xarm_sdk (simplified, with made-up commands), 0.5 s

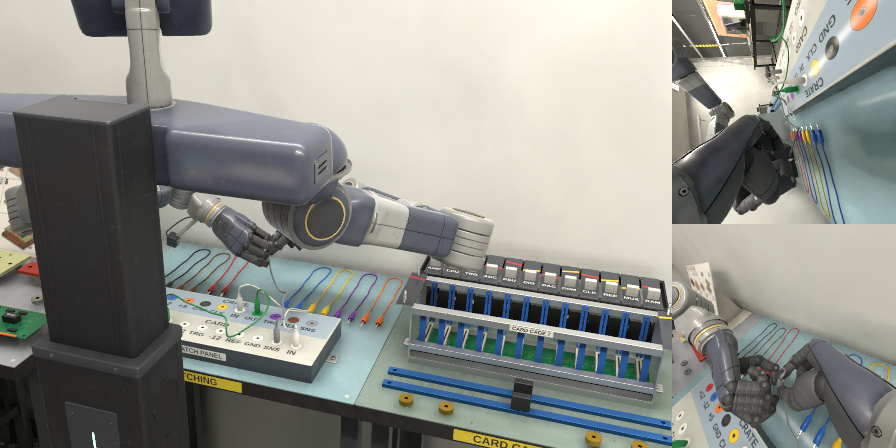R 481 19 128, -43 64 -63, 89 44 -16, 0, tips 9 38 123, 17 56 125, 7 45 63, -10 43 55, -22 42 51. L 471 24 100, 49 -62 -62, 79 62 0, 6, tips 18 -32 106, 18 -62 108, 6 -44 71, -10 -41 64, -22 -40 58. Base. Camera -829 -551 787, 88 28 -39, 31 -95 1
right.set_servo_cartesian([480.6, 19.1, 128.0, -165.6, -49.2, 105.2])
right.set_gripper_position(0)
right.move_thumb(9.1, 37.8, 123.1)
right.move_index(17.2, 55.6, 125.2)
right.move_middle(6.5, 44.9, 63.0)
right.move_ring(-9.7, 43.3, 55.5)
right.move_little(-22.1, 41.6, 51.0)
left.set_servo_cartesian([471.5, 24.4, 99.5, -179.8, 51.9, 128.4])
left.set_gripper_position(55)
left.move_thumb(17.8, -32.1, 106.1)
left.move_index(17.8, -62.1, 107.9)
left.move_middle(6.5, -44.4, 70.8)
left.move_ring(-9.8, -41.1, 64.0)
left.move_little(-21.9, -39.9, 57.6)
base.move(0.0, 0.0, 0.0)

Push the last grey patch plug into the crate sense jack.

right.move_thumb(16.1, 50.0, 119.9)
right.move_index(18.2, 42.3, 120.1)
right.move_middle(6.5, 44.9, 62.0)
right.move_ring(-9.9, 42.8, 55.6)
right.move_little(-21.7, 41.6, 51.0)
left.set_servo_cartesian([450.0, 52.5, 135.0, -179.8, 51.9, 128.3])
left.set_gripper_position(57)
left.move_thumb(17.9, -32.0, 106.1)
left.move_index(17.8, -61.9, 107.8)
left.move_middle(6.5, -44.3, 73.5)
left.move_ring(-9.8, -40.1, 65.4)
left.move_little(-20.8, -39.7, 58.8)
base.move(-0.1, 0.1, 0.0)
